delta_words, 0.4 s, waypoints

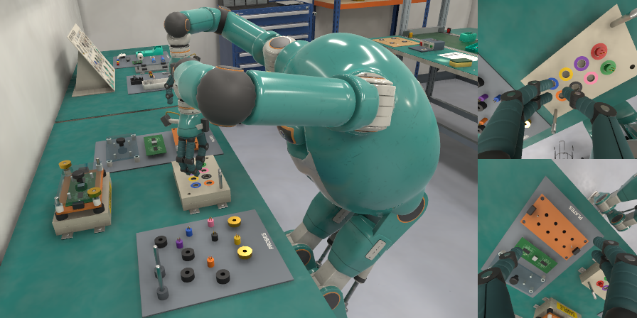R -185 408 1176, 0 100 0, 87 0 -49, 110, tips 0 -64 146, 12 63 147, -12 63 147. L -130 467 855, -3 100 -6, 41 6 91, 14, tips 0 16 145, 12 -15 147, -12 -15 147. Base. Camera 1347, -2 46 89, 100 5 0

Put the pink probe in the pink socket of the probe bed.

R right 0 tipaway 0 open 1t500500500i500500500m500500500 L right 40 down 8 near 127 tipaway 0 open 1t500500500i500500500m500500500
